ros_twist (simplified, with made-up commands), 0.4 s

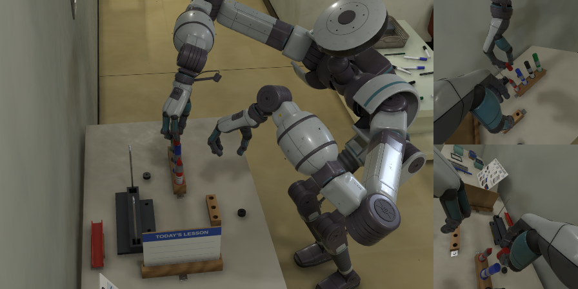R 757 -33 226, 0 0 -100, 83 56 0, 13, tips 21 41 153, 33 74 154, 9 75 154. L 629 106 222, 2 -1 -100, -89 46 -2, 44, tips 21 -26 153, 34 -90 154, 9 -90 154. Base. Camera 1306 1385 1384, -35 -70 -62, -91 41 4

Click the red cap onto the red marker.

right_twist: {linear: {x: 0.014, y: 0.075, z: -0.053}, angular: {x: 0.00, y: 0.00, z: 0.06}}
right_gripper: {position: 0.000}
right_thumb: {thumb_x: 0.000, thumb_y: -0.005, thumb_z: 0.000}
right_index: {index_x: 0.000, index_y: 0.002, index_z: -0.001}
right_middle: {middle_x: -0.002, middle_y: 0.002, middle_z: 0.000}
left_twist: {linear: {x: -0.062, y: 0.086, z: -0.007}, angular: {x: 0.00, y: 0.00, z: 0.10}}
left_gripper: {position: 0.044}
left_thumb: {thumb_x: 0.000, thumb_y: 0.000, thumb_z: 0.000}
left_index: {index_x: 0.000, index_y: 0.000, index_z: 0.000}
left_middle: {middle_x: 0.000, middle_y: 0.000, middle_z: 0.000}
cmd_vel: {linear: {x: 0.000, y: 0.000}, angular: {z: 0.000}}
